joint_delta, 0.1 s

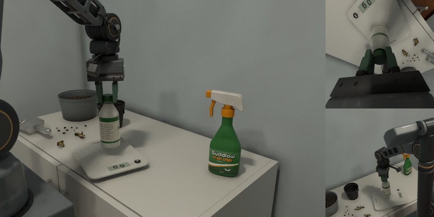R joints -15 5 119 -1 56 147, 412 90 187, 0 -1 -100, -74 67 -1, 29. Torso joints 518. Camera -62 -572 412, 69 66 -31, 69 -72 0

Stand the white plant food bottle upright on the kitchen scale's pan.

R490502528506469470471
